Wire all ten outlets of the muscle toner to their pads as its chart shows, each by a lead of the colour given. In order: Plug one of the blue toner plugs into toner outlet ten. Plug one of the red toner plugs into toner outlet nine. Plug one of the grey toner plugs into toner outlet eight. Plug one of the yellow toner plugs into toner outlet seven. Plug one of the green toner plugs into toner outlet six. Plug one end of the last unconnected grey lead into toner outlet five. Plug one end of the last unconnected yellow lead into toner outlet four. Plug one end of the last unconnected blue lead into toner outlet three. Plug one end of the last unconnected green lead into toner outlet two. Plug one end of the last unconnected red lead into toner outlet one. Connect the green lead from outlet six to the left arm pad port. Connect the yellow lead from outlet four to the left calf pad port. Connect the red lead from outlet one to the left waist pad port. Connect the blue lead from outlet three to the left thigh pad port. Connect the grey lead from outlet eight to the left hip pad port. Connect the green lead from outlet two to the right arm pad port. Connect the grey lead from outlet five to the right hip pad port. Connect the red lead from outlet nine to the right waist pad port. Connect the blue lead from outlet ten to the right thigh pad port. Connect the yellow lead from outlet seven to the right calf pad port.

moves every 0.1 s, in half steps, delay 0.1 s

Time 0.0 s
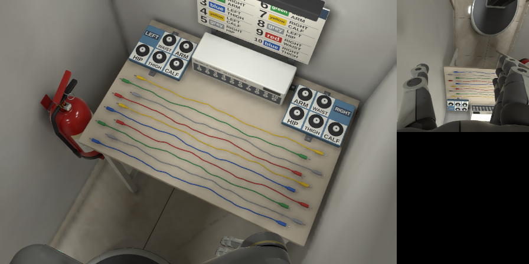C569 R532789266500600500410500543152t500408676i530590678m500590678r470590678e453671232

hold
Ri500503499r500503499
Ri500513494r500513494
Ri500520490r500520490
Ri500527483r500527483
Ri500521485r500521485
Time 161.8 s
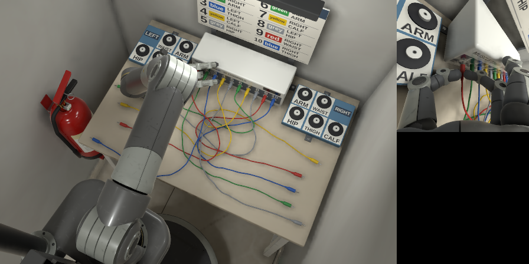C569 R493859442570558542571437468004t500485658i530595676m500512661r470595676e484738371

R506502508
R505500507
hold
hold
R503500503t500508495m500487492
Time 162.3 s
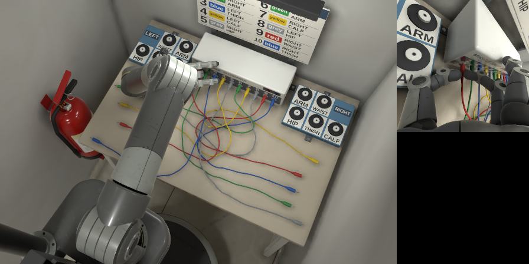C569 R493859442570558542571437468004t500485658i530595676m500512661r470595676e484738371

R500500500t500500499i500499500m500499500
Rt500498500i500500501m500501500
Rt500497500i500501500m500503500
R501502498t500496500i500499500m500505500
Rt500494500i500508496m500507500r500509496
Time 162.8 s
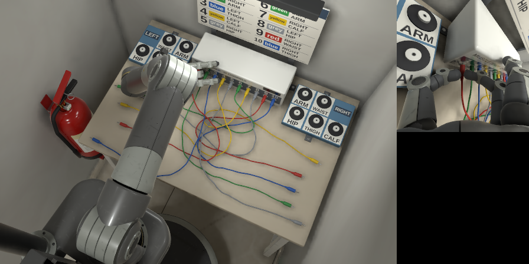C569 R494859442570558542571437468006t500484658i530596676m500513661r470595676e484738371

R500504497500502503500t500493500i500517491m500505499r500517491
R500504497499504507500i500520488r500521487
R500506497499504507500t500494501i500516489r500518487
R500508497501502508500t500495501i500513490
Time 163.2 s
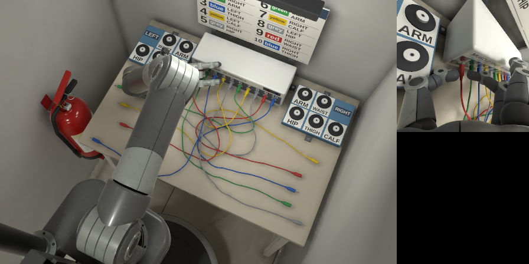C569 R494859442569560541573440467016t500479657i530613666m500519660r470613666e486737370

R498508496501502508500i500509493r500508493
R498508496499504507500t500495502i500506495m500499500r500505496
R498508496499504507500
R498508496501502508500
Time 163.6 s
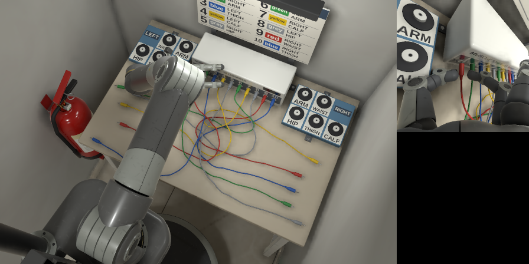C569 R494859441566564540575445465017t500478657i530623658m500519660r470623658e488736369

R498508496501502508500t500496502
R498506496499502507500t500502501m500496500
Rt500505500m500495500
R498504499t500506500
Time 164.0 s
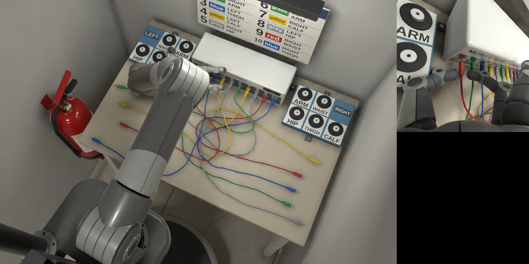C569 R495860441562568539578450463015t500478658i530624657m500516660r470624657e491735368

Rt500505500m500495500
Rt500504500m500495500
R500500500t500501498i500499501m500495497
Rt500507495i500494505m500486491r500497503
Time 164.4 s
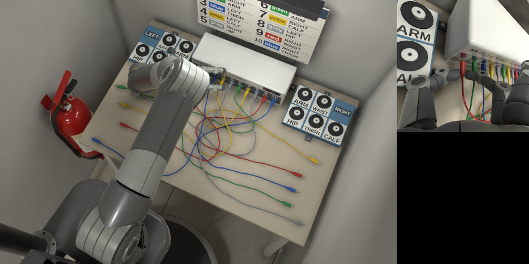C569 R494861441562568539578450463007t500483658i530624657m500513661r470624657e491735368

Rt500510493i500493506m500482488r500492507
Rt500507496i500492506m500489493r500491508
Rt500507497i500492506m500490495r500491507
Ri500492506r500491506
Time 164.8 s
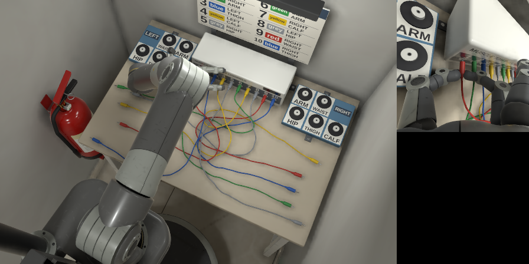C569 R494861440562568539578450463005t500483657i530618663m500511659r470618663e491736368

Ri500492505m500489495r500493505
Rt500509495i500492505m500486492r500492505
Rt500511494i500492505m500483490r500493504
Rt500512493i500492505m500481488
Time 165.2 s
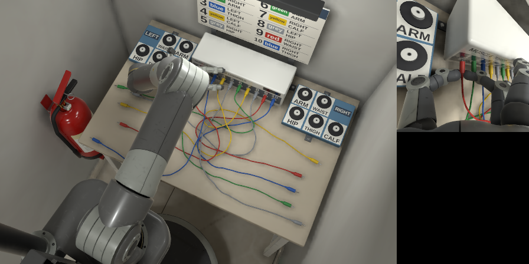C569 R494861440562568539578450463004t500483657i530613666m500511659r470608670e491736368

Rt500514492m500479486r500495502
Rt500513493i500494504m500480488r500496502
Rt500505497i500497502m500491495r500500501
R500502500t500499500i500501500m500501500r500503499
Rt500498500m500502500
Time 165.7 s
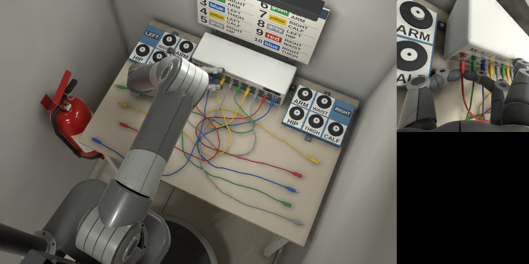C569 R494861440563568539578449462004t500484657i530612666m500511659r470601674e490736368

Rt500496500i500499500m500503500
Rt500495500m500503500
Rm500503500
hold
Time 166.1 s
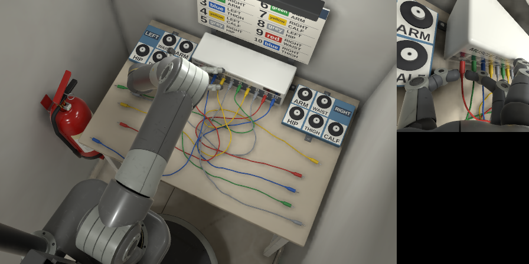C569 R494861440562568539578450463010t500481657i530613666m500514660r470604673e491735368

R500504500t500503501i500511492m500498500r500518487
Rt500505501m500496500r500521484
R502504501t500505501i500509493
Rt500500501m500496500
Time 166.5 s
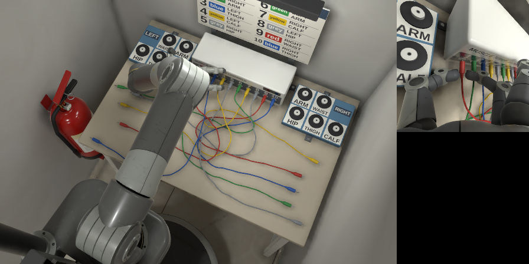C569 R494861440562568539578450463008t500483658i530623659m500514660r470620661e491736368

Rt500503498i500499501m500493496r500501500
Rt500509494i500494505m500484490r500494505
Rt500515490i500493506m500476483r500493506
Rt500513493i500492506m500481488r500492506
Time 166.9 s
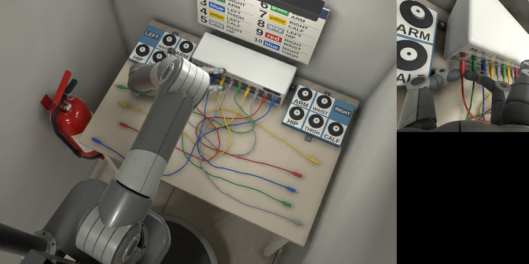C569 R495861440562568539578450463005t500483657i530622659m500512659r470622659e491736368

R502500507t500512494i500492506m500482490r500492506
R504498514t500508497i500492506m500487494r500492506
R506496518i500492505r500492505
R509498523t500510495i500492505m500484491r500492505e507508498
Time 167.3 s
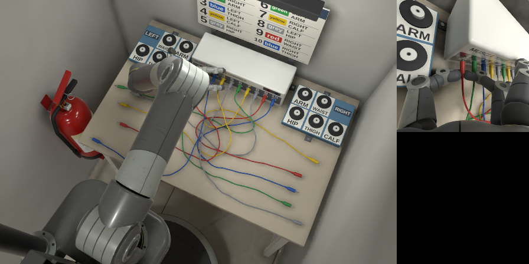C569 R495861441562568538578450463004t500484657i530616664m500511659r470611667e490736368

R513500526t500511494i500492505m500482489r500492505
R514500524t500513493m500479487r500492505
R511500522t500514492i500492505m500477485r500492504
Rt500515491m500476484
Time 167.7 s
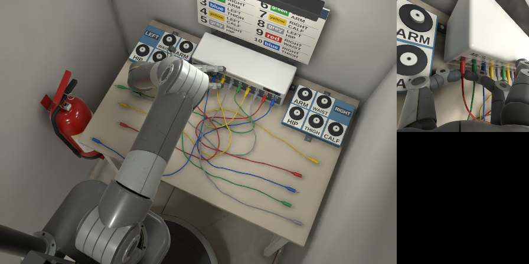C569 R495861442563568538577449462004t500484656i530617663m500512659r470601673e490737368

Rr500496502
Rt500515492r500497501
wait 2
R508500512t500509495i500495503m500484491
R505500504t500502499i500499501m500497499r500501500
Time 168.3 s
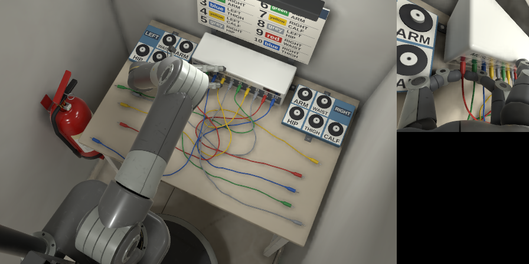C569 R495861442563568538578449462004t500485656i530617663m500512659r470595676e491737368

R503500503t500499500i500501500m500501500
Rt500497500i500500501m500502500
Rt500496500i500499501m500503500
Rt500496500m500503500
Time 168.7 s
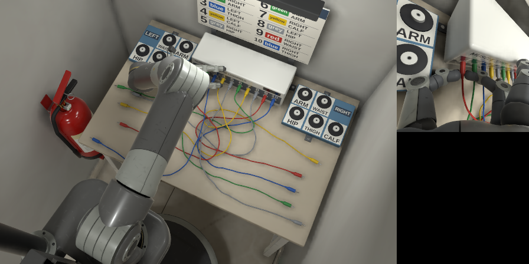C569 R495861442562568539578450463008t500483656i530618662m500514659r470596676e491736368

hold
Rt500497500i500499500
Rt500498501i500500499m500499500
R498498499i500499500m500499500
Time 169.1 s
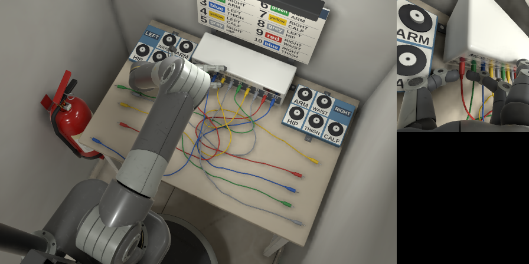C569 R496861442562568539578450463013t500480656i530618662m500516659r470596676e491736368

R494494498
R487486497i500499501
R481476495497498500500t500501501i500503499m500502501r500512494
R471466492490490502500i500504498r500517490
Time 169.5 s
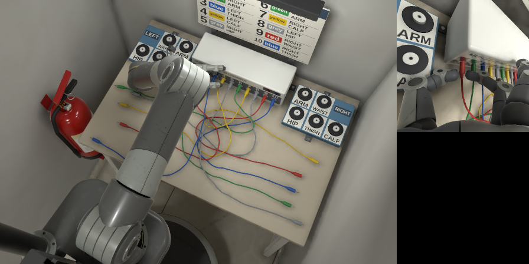C569 R494859442562568539578450463013t500479657i530617662m500515659r470596676e491735368

R461456494485482503500i500505496m500502501r500516490e504454485
R449450492479474506500r500515490e511452480
R441450493474468507500i500503497r500513490e511450478
R437456495471462507500e511456478
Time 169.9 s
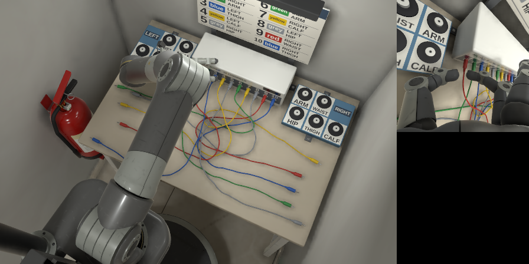C569 R485850440555574539583449479014t500480657i530622659m500517660r470615665e491725365

R431466496472458508500m500501500r500505495e515468479
R431480496474456510500
R431492496474454510500
R430506494477454509500r500501499
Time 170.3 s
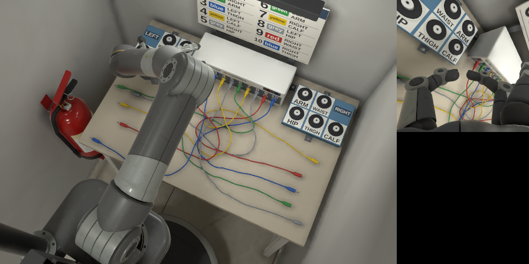C569 R468843439536586537586454522015t500480657i530624657m500518660r470624657e494718360

R430516494481454510500e524524496
R428522493483452512500
R430526494486450511500
R430528494489450514500
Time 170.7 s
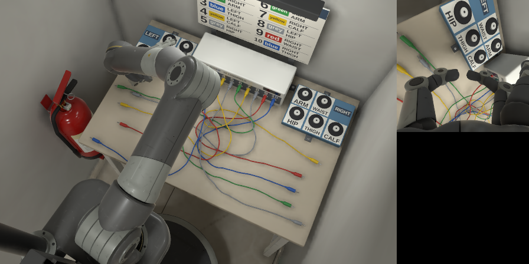C569 R454846438519592534576464554015t500480657i530624657m500518660r470624657e497722360

R430528494491450514500
R430526494494450513500e522552502
R431526493497450513500e523558501
R435524494500456513500
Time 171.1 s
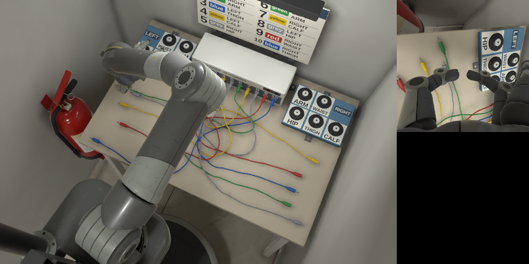C569 R435852436496595530548475584015t500480657i530624657m500518660r470624657e501734361

R447520495501464511500
R463512495501474508500
R477508497501482506500
R488504498
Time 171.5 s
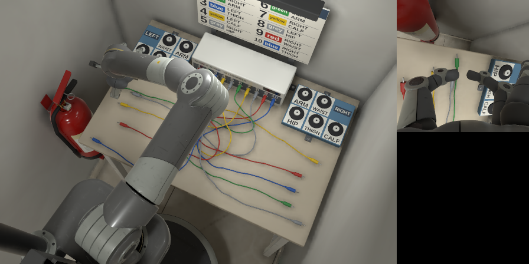C569 R424856435482595528527478594015t500480657i530624657m500518660r470624657e503741362

R496502499500498503500
hold
hold
R502512501
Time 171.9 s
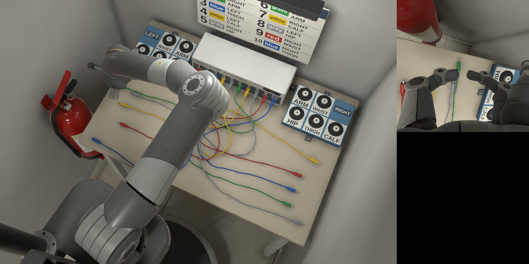C569 R423856435480594527525478594015t500480657i530624657m500518660r470624657e503742362

R500528503
R499540502e494532508
R499544502e494538508
R500538500
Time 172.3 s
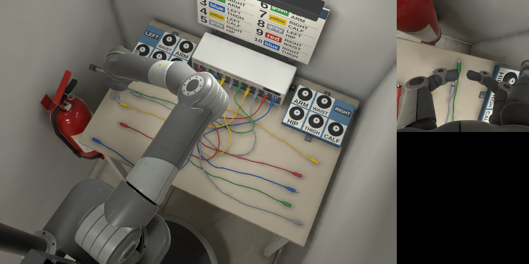C569 R423862435480594527525478594015t500480657i530624657m500518660r470624657e502746363

R500526500
R500516500
R500510500t500504500m500496500
R500506500t500505500m500495500
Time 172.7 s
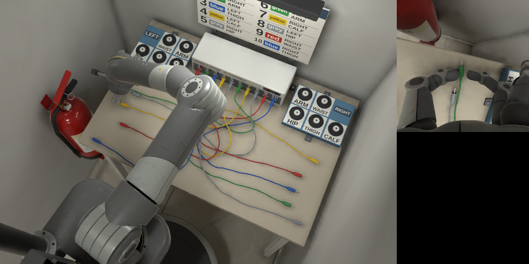C569 R423868436480594527525478594015t500480657i530624657m500518660r470624657e501751364

R500504500
Rt500504500m500495500
Rm500495500
Rt500499500m500499500
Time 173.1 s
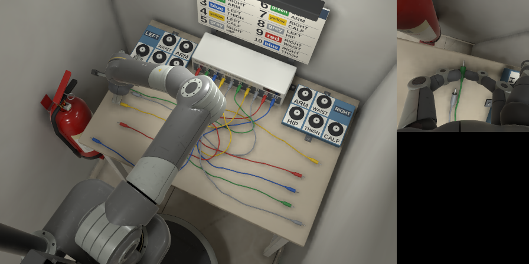C569 R423869435480594527525478594006t500485657i530624657m500513660r470624657e501751364

Rt500503498i500497502m500493496r500498502
Rt500507495i500494505m500487491r500496504
Rt500510494i500492506m500482489r500493506
Ri500492506r500492506
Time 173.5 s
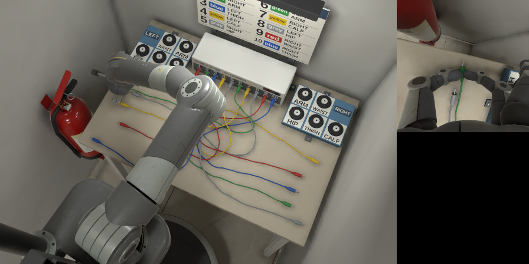C569 R423869436480594527525478594005t500484658i530621659m500512660r470623658e501751364

R500494500t500512494i500492506m500481489r500492506
R501486498t500512493i500492505r500492506
R498474493497498500500t500510494i500492505m500484490r500492505
R495468488497494500500t500507496i500492505m500489494r500492505
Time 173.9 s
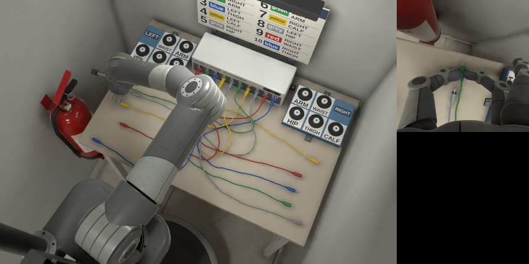C569 R423867435480594527525478594004t500485658i530610667m500512660r470613666e501748363

R486474476500488500500t500505497i500493504m500491495r500492505e513486490
R478486461500482500500i500493504r500492505e512496492
R474496453500480500500i500493504r500492505
R477502455500480500500t500507496i500494503m500489494r500491504
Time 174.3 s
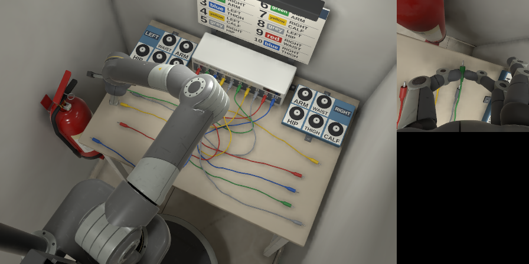C569 R420862430478594525517479596004t500485658i530602672m500512660r470604671e503746362

R484510466500484500500t500508495i500494503m500488492r500493503
R491516480500490500500t500509494m500486491
R495522491t500508495m500487492r500498501
R498524499t500505497i500498501m500491495r500498501
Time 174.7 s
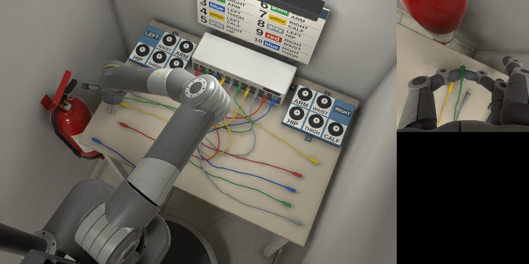C569 R416865422476594522505478597004t500485658i530595676m500512660r470595676e504748362

R500518500r500499501e499518502
R500510500t500504497i500499500m500493496e503516503
R500504500t500501499i500501500m500498499
R500502500t500499500m500501500r500500499
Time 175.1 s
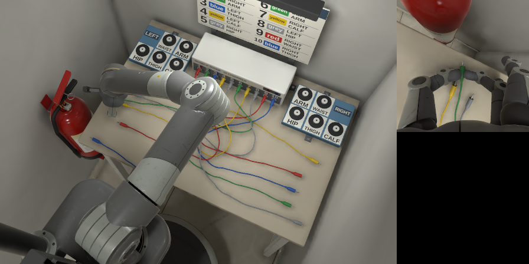C569 R416868422476594522505478597004t500484658i530593676m500512660r470594676e504751362

Rt500498500m500502500
Rt500496500m500504500
Rt500495500m500505500r500501500
Rt500495500i500514492m500507500r500515493
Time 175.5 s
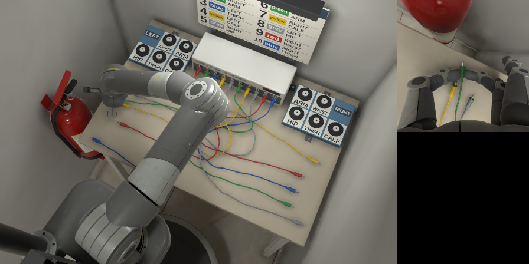C569 R416869422475594522505478597009t500482658i530595676m500515660r470594676e504751362

Rt500495500i500518490m500505500r500518491
Ri500519488r500520488
Ri500515489r500515489
Rt500498501i500512491r500512491
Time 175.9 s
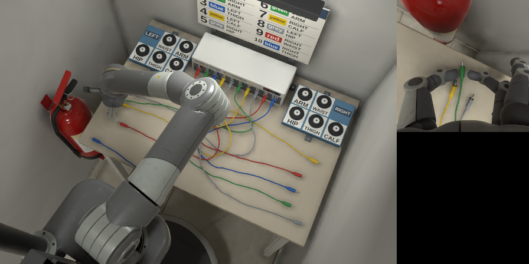C569 R416869422475594522505478597019t500478657i530612667m500520660r470612667e504751362

Ri500508494
Ri500504497r500504497
Ri500501499r500501499
hold
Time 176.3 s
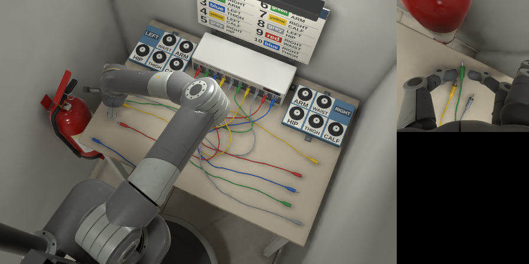C569 R416868422475594522505478597020t500477658i530624657m500520660r470624658e504751362

hold
Ri500502498
hold
Rt500500501
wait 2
R502500501500498510500t500501500i500502498m500498499
R504498501499496520500t500504498i500499500m500493496r500497503
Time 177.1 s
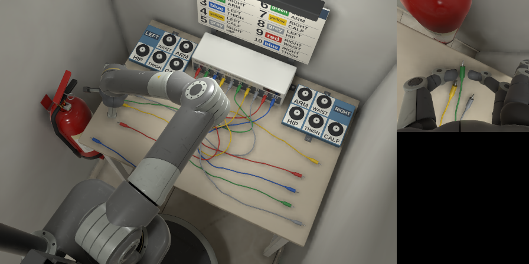C569 R416868422475594522505478598020t500478658i530623659m500520660r470624657e504751362

R507498501499496533500t500507497i500496503m500488494r500493506
R507500501497494544500t500509496i500493505m500487494r500493506e573588430
R507502504496494549500t500499501i500509492m500504503r500503497
R507502504498494547500t500497502m500508505
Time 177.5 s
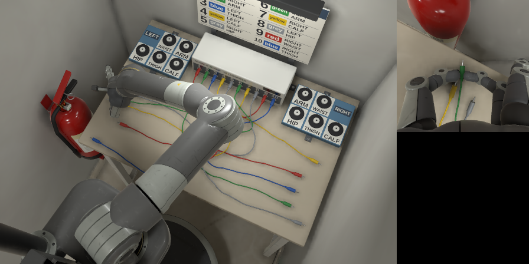C569 R416868422454587519506481598005t500482656i530614666m500511656r470619662e515762352

R506504502500494538500t500496502m500509505e525604435
R503506503500496526500t500502501i500504496m500499502
Rt500506500m500495500
R500506500m500494499
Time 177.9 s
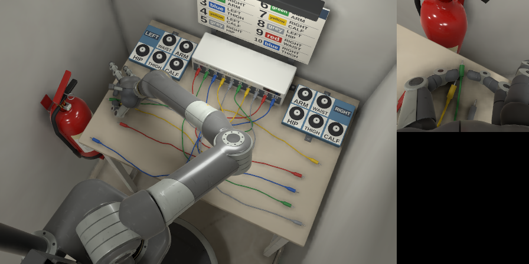C569 R417868423431571516506484599015t500480658i530624658m500518661r470624657e521783339

Rt500505500m500494499
Rt500500501m500495500
Rt500501499i500503497m500494497r500499501
Rt500505496i500500499m500488492r500493506
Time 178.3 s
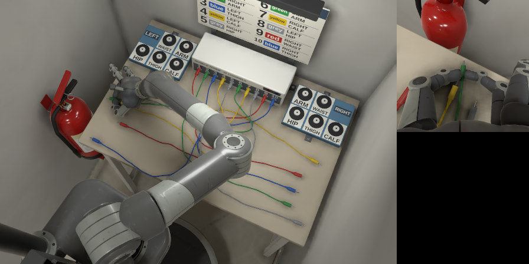C569 R417868422430570516507484599005t500485658i530620661m500513661r470625657e521784339

R500504500500500500500t500510494i500496503m500482488
Rt500510494i500494504m500482488r500492506
Rt500512493i500495503m500479487r500492506
R500496500t500514491i500498502m500477484r500492506
